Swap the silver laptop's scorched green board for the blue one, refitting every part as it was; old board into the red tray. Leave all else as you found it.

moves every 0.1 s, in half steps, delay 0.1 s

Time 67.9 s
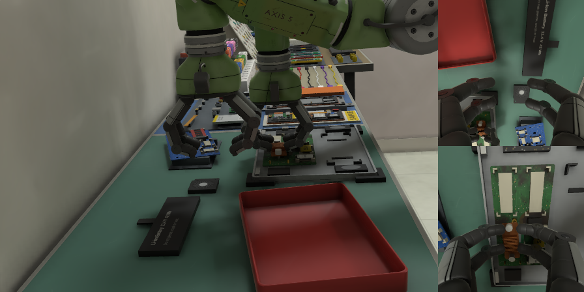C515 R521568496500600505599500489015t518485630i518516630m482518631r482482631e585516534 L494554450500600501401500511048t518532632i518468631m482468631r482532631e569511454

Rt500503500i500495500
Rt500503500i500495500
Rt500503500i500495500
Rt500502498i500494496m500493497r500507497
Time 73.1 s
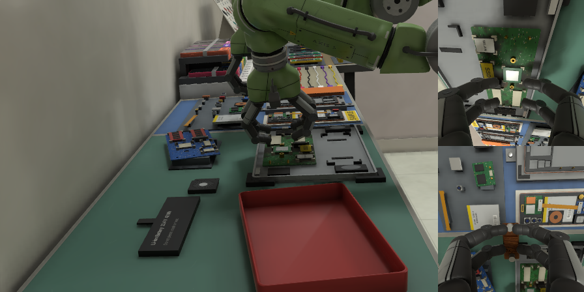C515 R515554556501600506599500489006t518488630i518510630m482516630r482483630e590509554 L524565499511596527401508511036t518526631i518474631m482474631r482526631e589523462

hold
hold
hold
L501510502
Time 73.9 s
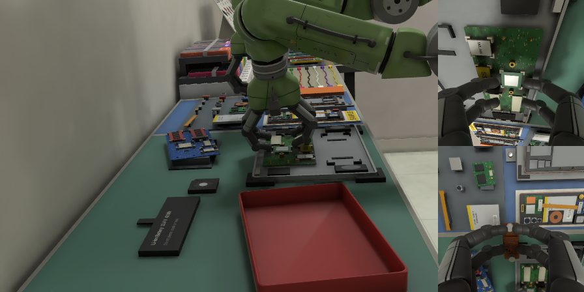C515 R515554556501600506599500489006t518488630i518510630m482516630r482483630e590510554 L524569500511596527401508511036t518526631i518474631m482474631r482526631e589524462

hold
hold
Lt500501500
Lt500495500i500505500m500505500r500495500
hold
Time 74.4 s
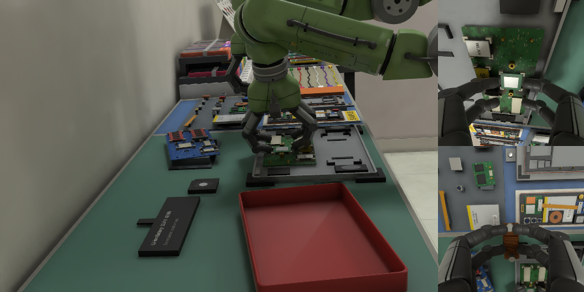C515 R515554556501600506599500489006t518488630i518510630m482516630r482483630e590509554 L524569500511596527401508511036t518525631i518474631m482474631r482525631e589525462

Li500505500m500505500r500495500
Lt500498500i500505500m500505500r500495500
Lt500501499i500503499m500502499r500498499
Lt500499499i500505498m500504498r500496498
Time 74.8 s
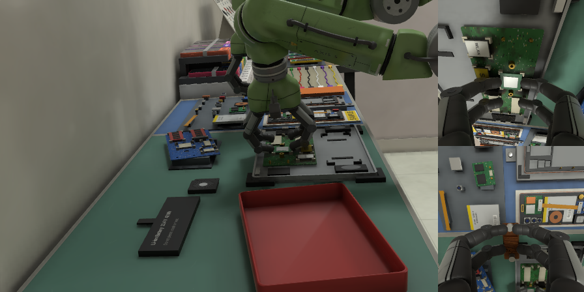C515 R515554556501600506599500489006t518488630i518510630m482516630r482483630e590509554 L524569500511596527401508511027t518521631i518478631m482481631r482519631e589525462

Lt500499498
Lt500496499i500506498m500504499r500496499
Lr500497499
Lt500496499
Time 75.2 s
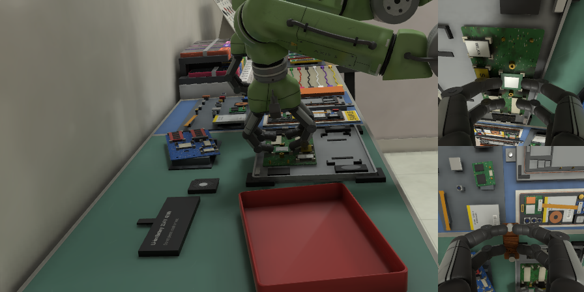C515 R515554556501600506599500489006t518488630i518510630m482516630r482483630e590510554 L524569500511596527401508511027t518522630i518479630m482484629r482516629e589525462

L502494499
L500484500t500497500i500505499m500499501r500501501
Rm500477486 L493474503500496500500i500504499
L478466510500492500500t500498499
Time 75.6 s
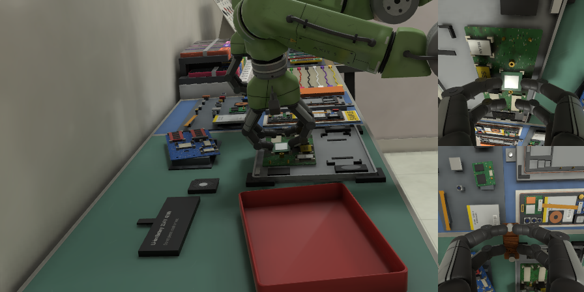C515 R515554556501600506599500489006t518488630i518510630m482516630r482483630e590510554 L523567500511596527401508511026t518521631i518479631m482485629r482515629e589524462

L453468516500490500500i500504498
L428482525500488500500
L412494529500486500500
L405498532501484502500
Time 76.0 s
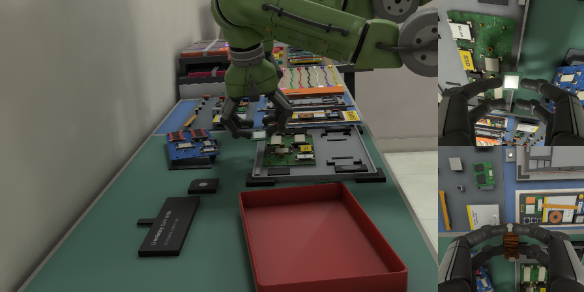C515 R515554556501600506599500489006t518488630i518510630m482516630r482484630e590510554 L511562504509596528400509503026t518521631i518480631m482484629r482515629e579521465

L402498531501484502500
L402496531501484502500t500497499i500505498m500501500r500499500
L409496531502486504500t500496498i500506497m500502499r500498499
L418496527502488504500i500507497
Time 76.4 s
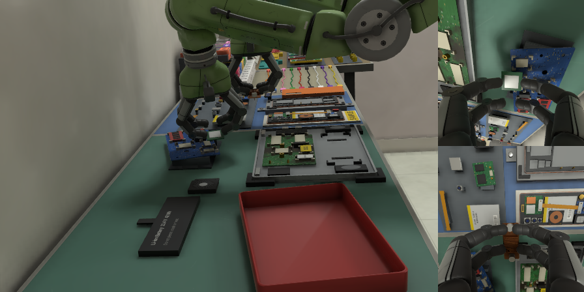C515 R515554556501600506599500489006t518488630i518510630m482516630r482484630e590510554 L489562511507596528401509492026t518521631i518480631m482485629r482515629e561514470

L437498521502490504500m500502499r500498499
L460498513501492502500
L481498506
Li500506497m500499500r500501500
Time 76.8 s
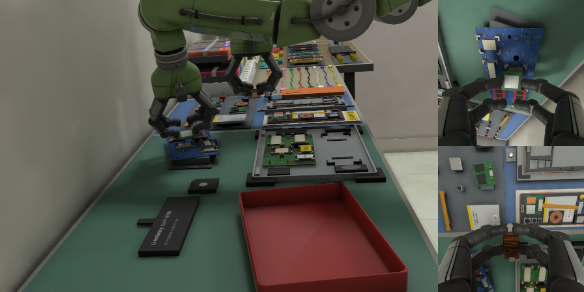C515 R515554556501600506599500489006t518488630i518510630m482516630r482484630e590510554 L477562515505596529401509485026t518521630i518480631m482487629r482513628e549506474

Lt500498499i500504498m500497501r500503501
L502500499
L500500500501498502500
L502498499
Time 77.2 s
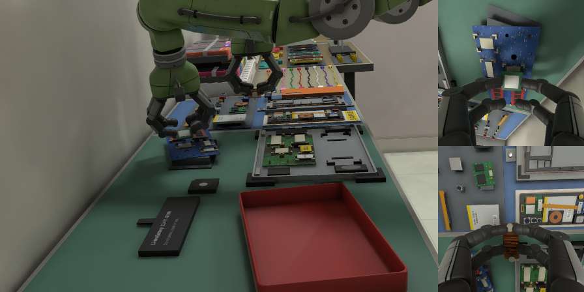C515 R515554556501600506599500489006t518488630i518510630m482516630r482484630e590510554 L477562515504596529401508485026t518522631i518480631m482484629r482515629e548506474

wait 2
L502498499
hold
L502504499496502500500
L502508499493504499500
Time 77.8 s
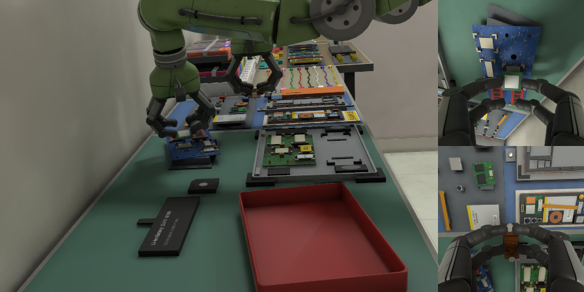C515 R515554556501600506599500489006t518488630i518510630m482516630r482484630e590509554 L477562515503596529402508484026t518522631i518480631m482484629r482516629e549506474

L502514499491502499500
L502518499494502501500
L503518501
L502516499
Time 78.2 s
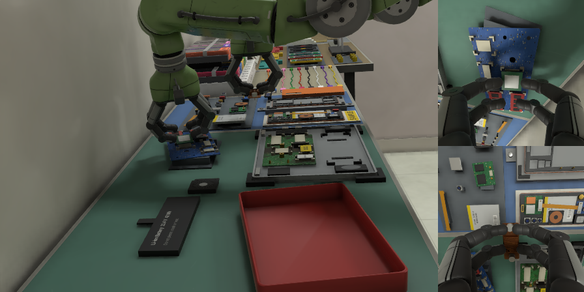C515 R515554556501600506599500489006t518488630i518510630m482516630r482484630e590510554 L476565515504597524401508486026t518522631i518480631m482484629r482516629e548505476

L502510499
hold
L504500498
Li500505498m500501500r500499500
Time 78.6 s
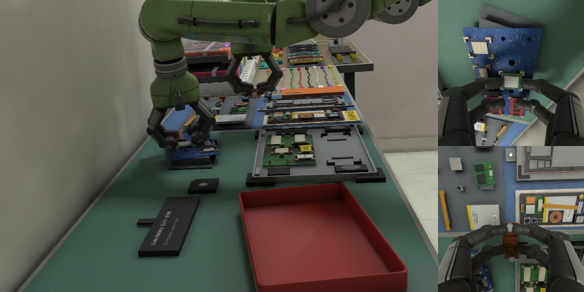C515 R515554556501600506599500489006t518488630i518510630m482516630r482484630e590509554 L476567515504597524401508486026t518522630i518479631m482484629r482516629e547505476

Li500504499
Lt500499500i500501500m500501500r500499500
L502498499t500501500i500499500m500499500r500501500
Lt500502500m500498500r500502500
L502494499t500503500i500498500m500497500r500503500
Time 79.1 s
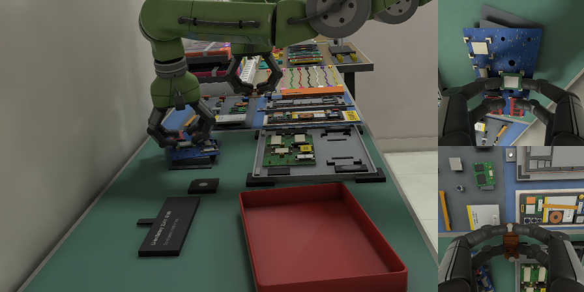C515 R515554556501600506599500489006t518488630i518510630m482516630r482484630e590510554 L477567515504597524401508486027t518522630i518479631m482484629r482515629e548505476

L504486498t500503500i500497500m500496500r500504500
L509480496500502500500t500504500i500494500m500492501r500509501
L529478492498506501500i500496500m500492501
L550478485499508503500t500501501r500506501
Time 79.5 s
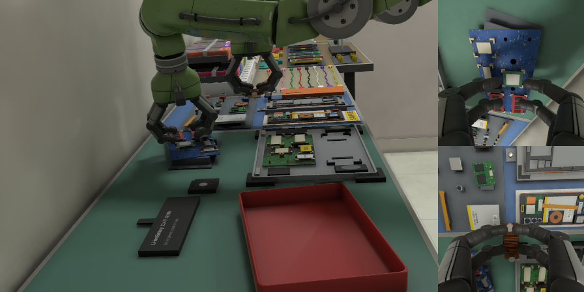C515 R515554556501600506599500489006t518488630i518510630m482516630r482484630e590510554 L478565514504597524401508487036t518526630i518475631m482478630r482522630e548505476

L573486477500508504500
L590494472501510502500
L600500470501512502500
L600500470499512503500
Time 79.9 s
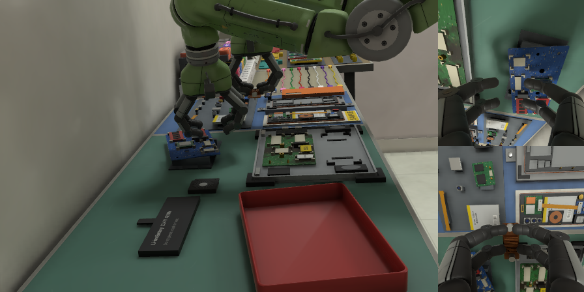C515 R515554556501600506599500489006t518488630i518510630m482516630r482484630e590509554 L494562509503597524400504494037t518527631i518474631m482474630r482526630e562515471

L600502470499512503500
L600502470498512501500
L600502470500512500500
L598500471501512502500
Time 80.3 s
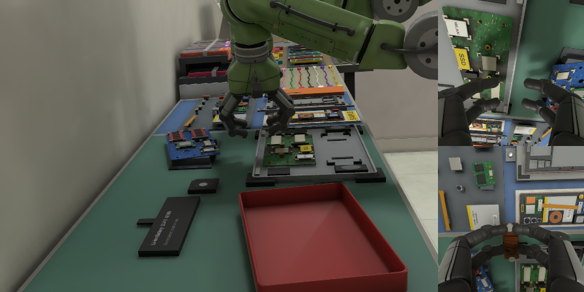C515 R515554556501600506599500489006t518488630i518510630m482516630r482484630e590509554 L515562503502597523400501503037t518527631i518473631m482474630r482526630e582522465

L587502475499510503500
L572504480498508501500
L548508486499508498500
L527510493500506500500
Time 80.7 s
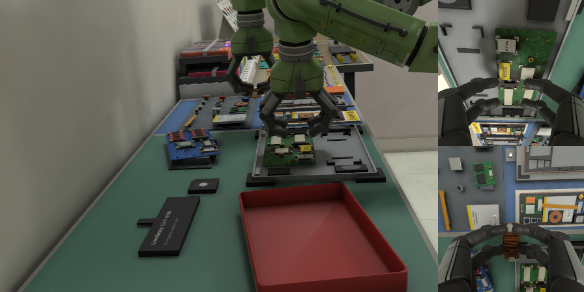C515 R515554556501600506599500489006t518488630i518510630m482516630r482484630e590509554 L532563498501597523400499509037t518527631i518473631m482474630r482526630e599525459

L512508497
hold
hold
hold
L500502500t500494499i500505499m500505500r500495500
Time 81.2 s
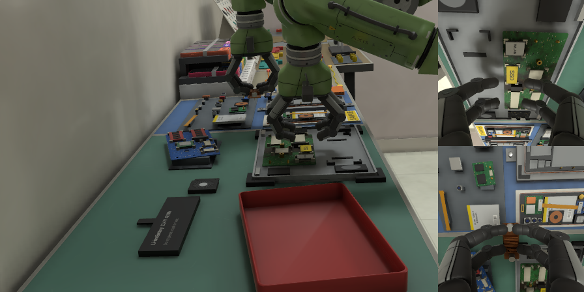C515 R515554556501600506599500489006t518488630i518510630m482516630r482484630e590509554 L535564497502597523401499511037t518527631i518473631m482474630r482526630e603525458

L500508500
L500514500t500495500i500505500
L502518499t500499499i500502499m500501499r500499499
L502516499t500501500i500502500m500501500r500499500
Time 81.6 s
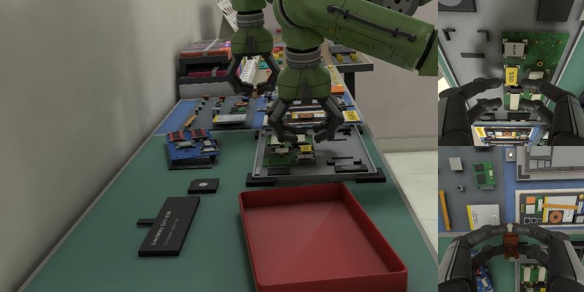C515 R515554556501600506599500489006t518488630i518510630m482516630r482484630e590509554 L534566497502597523401499511027t518521630i518478630m482479630r482521630e603526458

L502512499t500502500m500501500r500499500
Lt500499500i500505499m500505499r500495499
Lt500499500i500501500m500501500r500499500
Lt500497499i500504499m500503499r500497499
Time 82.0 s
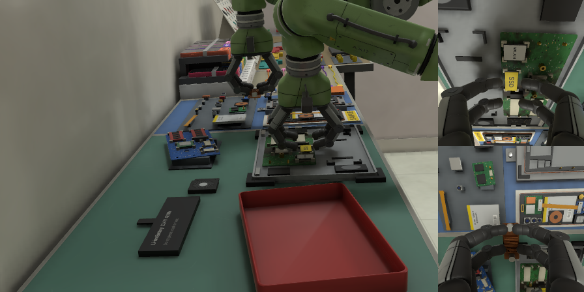C515 R515554556501600506599500489006t518488630i518510630m482516630r482484630e590509554 L534569497502597523401499511025t518522630i518480630m482480630r482520630e603527458

Lt500500501i500498501m500498501r500502501
Lt500498501i500502501m500501501r500499501
Lt500496501i500504501m500504501r500496501
Lt500495500
Lt500495500i500505500m500505500r500495500
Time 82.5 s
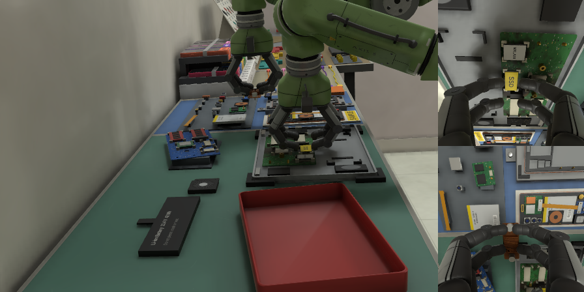C515 R515554556501600506599500489006t518488630i518510630m482516630r482484630e590509554 L534569497502597523401499511019t518518631i518483631m482482630r482518630e603527458

Lt500496500m500504500r500496500
Lt500500499i500503498m500502499r500498499
Lt500498497i500507496m500504497r500496497
Lt500496496i500510494m500506496r500494496
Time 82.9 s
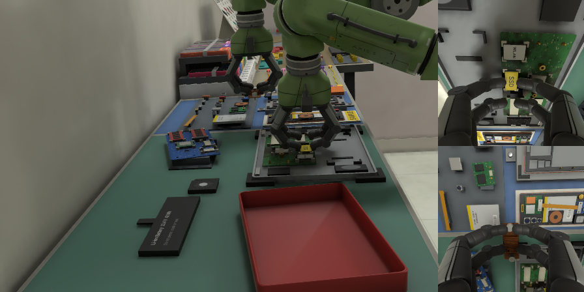C515 R515554556501600506599500489006t518488630i518510630m482516630r482484630e590509554 L534569497502597523401499511015t518515631i518485631m482487630r482513630e603527458

Li500509496
Lt500493497i500510495m500505498r500495498
Li500510496
Lm500502500r500498500
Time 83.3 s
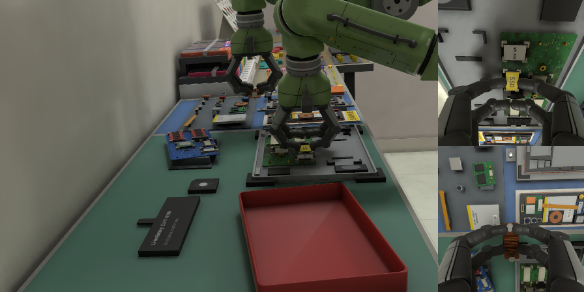C515 R515554556501600506599500489006t518488630i518510630m482516630r482484630e590509554 L534569497502597523401499511015t518516631i518486631m482493627r482507627e603527458

L502496499
L502490499
L498480501500498500500
L483472507500494500500
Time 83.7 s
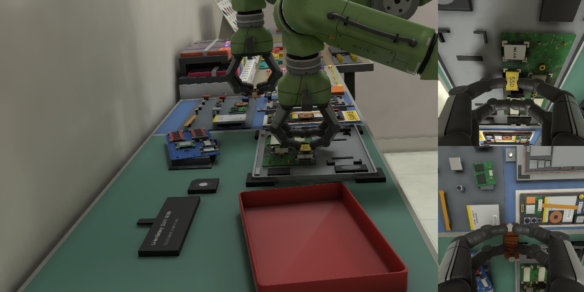C515 R515554556501600506599500489006t518488630i518510630m482516630r482484630e590510554 L534568497502597523401499511014t518516631i518486631m482493627r482507627e603526458

Rt500514489m500477487 L465468515500490500500
L439478524500488500500t500494497i500509495m500501500r500499500
L418490533500488500500m500499500r500500499
L407496538500486500500t500495497r500501500
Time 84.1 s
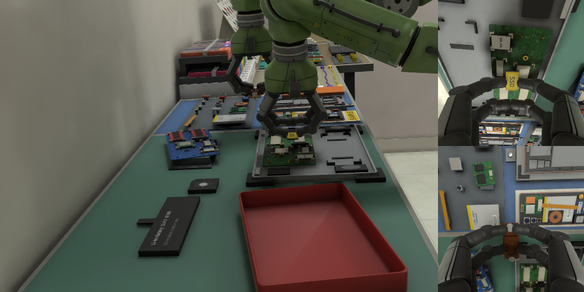C515 R515554556501600506599500489006t518488630i518510630m482516630r482484630e590510554 L526562500501597523400500505014t518516631i518486631m482493628r482507628e595525461

L404498539501484502500i500508496
L403498538501484502500i500509495m500501500r500499500
L407496536501486502500t500494496m500502499
L417496534502488504500i500510494r500498499
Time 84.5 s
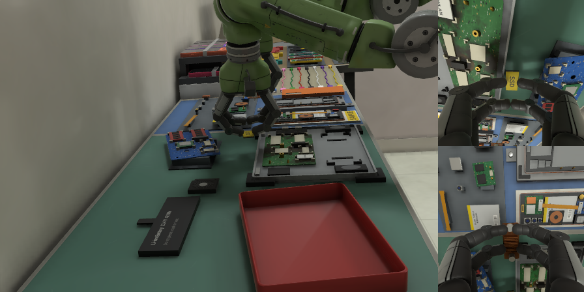C515 R515554556501600506599500489006t518488630i518510630m482516630r482484630e590510554 L505562509499597522400500494014t518516631i518486631m482492628r482508627e576521468

L429496528502488504500
L450498520501490502500t500494497
L469498513501494502500i500510495
hold
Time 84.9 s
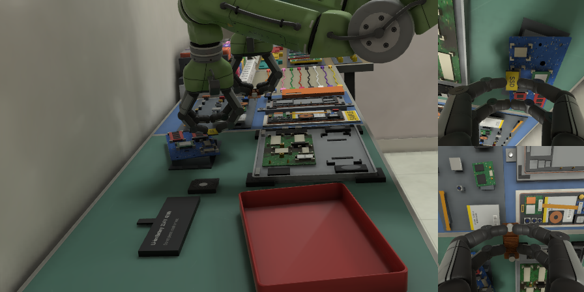C515 R515554556501600506599500489006t518488630i518510630m482516630r482484630e590510554 L490562515497597523401500486014t518516631i518486631m482493627r482507627e562515473

L498498501
hold
hold
L502512499
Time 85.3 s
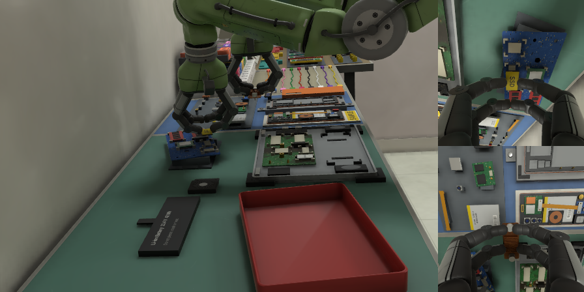C515 R515554556501600506599500489006t518488630i518510630m482516630r482484630e590510554 L488562516496597523401499485014t518516631i518486631m482493627r482507627e561515474

L503522501497500499500i500509495m500501500r500499500
L503524501
L502518499
L502510499
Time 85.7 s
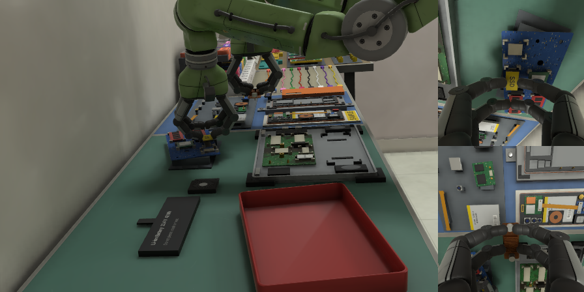C515 R515554556501600506599500489006t518488630i518510630m482516630r482484630e590509554 L488566516497598522401500485014t518516631i518486631m482493628r482507628e561515474

L502502499
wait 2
Lt500497499i500504498m500500499r500500499
Ri499477483m499477485r499524484 Lt500501500i500501500m500501500r500499500
L502498499i500499500m500499500r500501500
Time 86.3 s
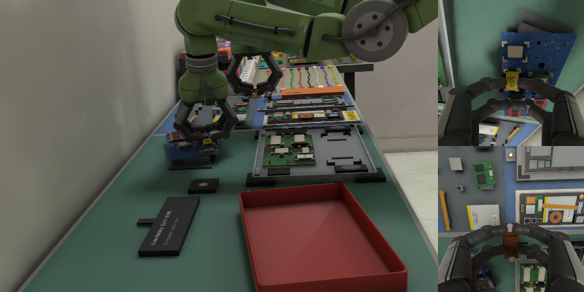C515 R515554556501600506599500489006t518488630i518510630m482516630r482484630e590510554 L488567516496598521401500485015t518517631i518486631m482493628r482507628e561515474

L504496498t500502500i500498500m500498500r500502500
L504486498t500503500i500497500m500497500r500503500
L508478494500502500500t500506500i500493500m500490502r500510502
L527478482498506501500t500507500i500491499m500486502r500514502
L551482467498510501500t500504500m500488502r500512502
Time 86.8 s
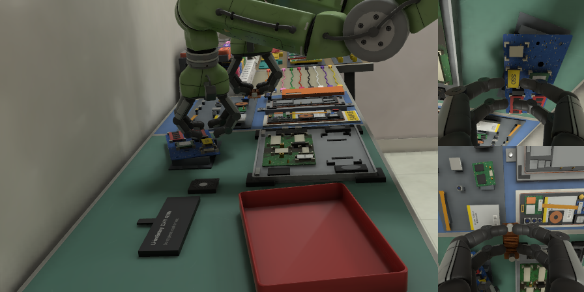C515 R515554556501600506599500489006t518488630i518510630m482516630r482484630e590509554 L489564515497598521401500486024t518521631i518481631m482487629r482513629e562515474

L573488451498512501500r500508501
L584494442497514499500i500499500
L591500439497514499500m500498501r500502501
L591502439497514499500
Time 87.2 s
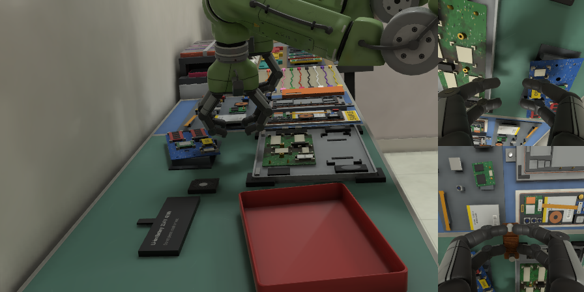C515 R515554556501600506599500489006t518488630i518510630m482516630r482484630e590509554 L505562504497598520400498495032t518524631i518476630m482477630r482523630e574520468

L591502439497516497500
L589502440497516497500
L582502447497512497500
L570504455497510499500
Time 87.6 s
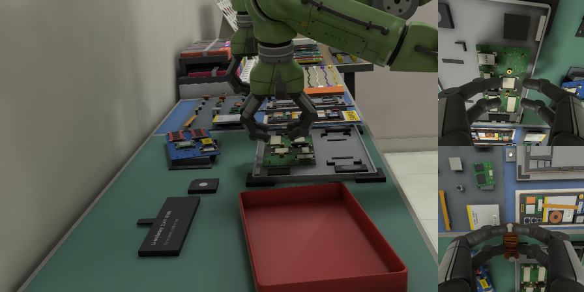C515 R515554556501600506599500489006t518488630i518510630m482516630r482484630e590509554 L524562492500598519400499506032t518524631i518476630m482476631r482524631e592524461

L546508469497508499500
L527512482499508498500
L512508493
hold
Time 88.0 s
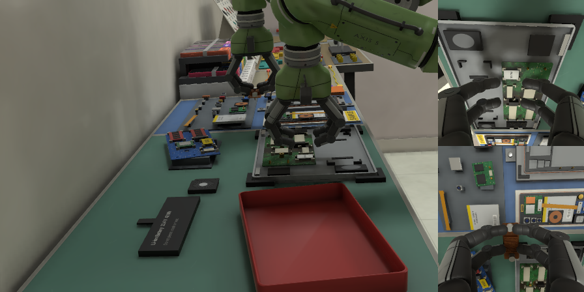C515 R515554556501600506599500489006t518488630i518510630m482516630r482484630e590509554 L533564486501598518401499511032t518524631i518476630m482476631r482524631e603524457

hold
hold
L500510500
L498522501498498501500
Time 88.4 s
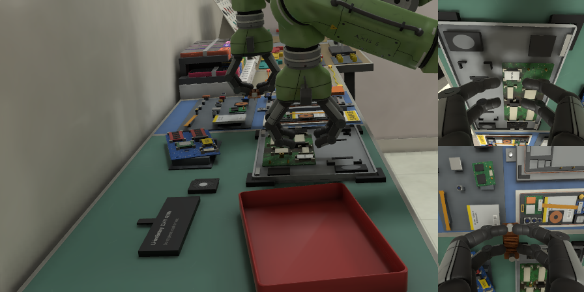C515 R515554556501600506599500489006t518488630i518510630m482516630r482484630e590509554 L532565486502598518401499512032t518524631i518476630m482476631r482524631e603524457

L500522500
L501518502
hold
L502502499
